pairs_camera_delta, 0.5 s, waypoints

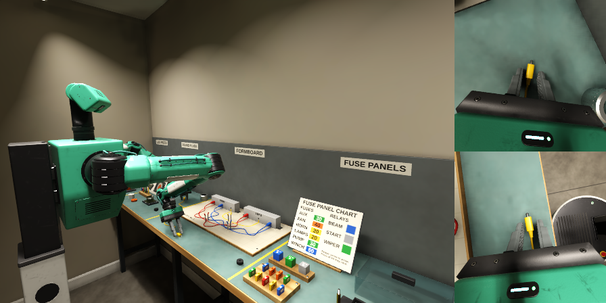R -247 406 1155, 38 87 -30, -75 10 -65, 25. L -311 338 1682, -4 76 65, 99 -5 12, 27. Base. Camera 563, -3 -99 -13

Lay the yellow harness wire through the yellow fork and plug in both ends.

R: position x=+1 y=+0 z=+1 rotation rx=-0.1 ry=+0.1 rz=+0.1 | L: position x=+0 y=+0 z=-1 rotation rx=+0.0 ry=+0.1 rz=+0.0 | base forward=+0 left=+0 turn_left=+0.0
